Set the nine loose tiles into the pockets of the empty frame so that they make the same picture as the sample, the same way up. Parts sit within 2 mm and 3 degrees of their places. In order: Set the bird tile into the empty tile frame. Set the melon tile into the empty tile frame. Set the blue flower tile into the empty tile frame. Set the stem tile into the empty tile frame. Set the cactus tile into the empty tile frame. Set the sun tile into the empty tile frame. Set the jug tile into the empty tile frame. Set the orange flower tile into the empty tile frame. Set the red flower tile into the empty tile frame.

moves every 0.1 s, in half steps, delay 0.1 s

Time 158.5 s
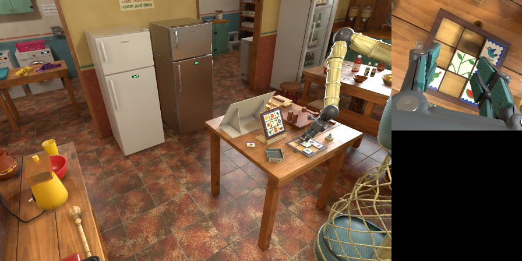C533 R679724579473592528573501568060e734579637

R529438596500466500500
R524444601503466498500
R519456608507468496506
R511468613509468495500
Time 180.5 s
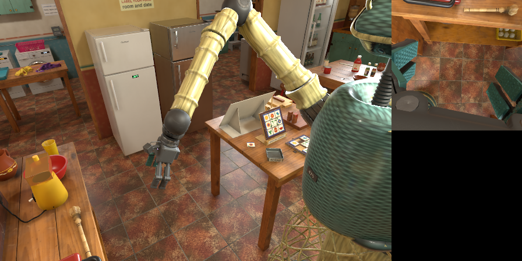C533 R447651416457589488474500596112e531526500

B566496451
B565497452
B564497454
B562497454
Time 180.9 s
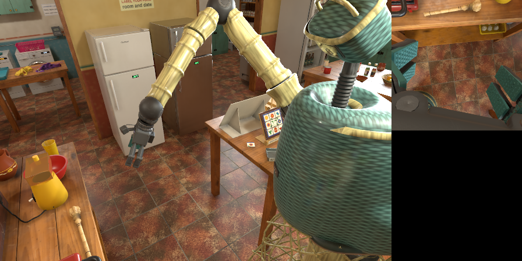C533 R423651446455589495489500599112e519526516

B559497456
B557498459
B555498461
B552498461
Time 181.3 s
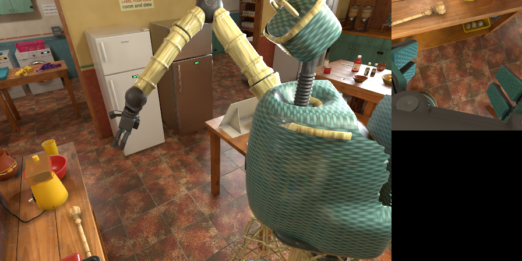C533 R405651476455589501503500600112e509526531

B550498463
B547499466
B544499468
B541499469
